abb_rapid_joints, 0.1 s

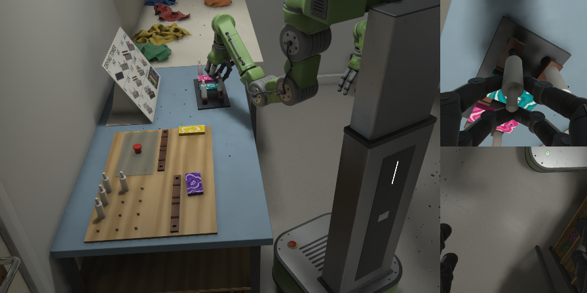R joints 24 -38 61 96 105 165 -9, 338 -311 22, 0 0 -100, 0 100 0, 126, tips 18 -74 147, 18 74 147, -18 74 147, -18 -74 147. L joints 6 7 44 81 112 157 21, 570 251 121, 26 2 -97, -10 100 0, 17, tips 18 15 146, 18 -18 146, -18 -6 143, -18 6 143. Torso joints 669. Base. Camera -830 936 887, 73 -35 -58, -47 -88 -5
T_ROB_R: MoveAbsJ [23.9,-38.0,60.7,95.7,104.8,165.0,-9.1], vmax, fine, tool0;
T_ROB_R: g_MoveTo 126.1;
T_ROB_R: Set_thumb [18.4,-73.8,146.7];
T_ROB_R: Set_index [18.4,73.6,146.7];
T_ROB_R: Set_middle [-18.4,73.6,146.7];
T_ROB_R: Set_ring [-18.4,-73.6,146.7];
T_ROB_L: MoveAbsJ [6.4,6.9,43.7,80.8,112.3,157.3,21.4], vmax, fine, tool0;
T_ROB_L: g_MoveTo 16.6;
T_ROB_L: Set_thumb [18.0,15.0,146.3];
T_ROB_L: Set_index [18.4,-17.5,146.2];
T_ROB_L: Set_middle [-18.4,-6.4,142.8];
T_ROB_L: Set_ring [-18.4,5.6,142.9];
Set_torso [669.0];
Set_base [0.0,0.0,0.0];

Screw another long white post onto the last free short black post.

T_ROB_L: MoveAbsJ [6.3,6.3,43.3,81.8,112.6,156.9,21.8], vmax, fine, tool0;
T_ROB_L: g_MoveTo 1.7;
T_ROB_L: Set_thumb [18.0,3.8,141.2];
T_ROB_L: Set_index [18.4,-1.1,140.3];
T_ROB_L: Set_middle [-18.4,-0.2,139.7];
T_ROB_L: Set_ring [-18.4,-1.0,140.1];
Set_base [-0.1,-0.1,0.0];
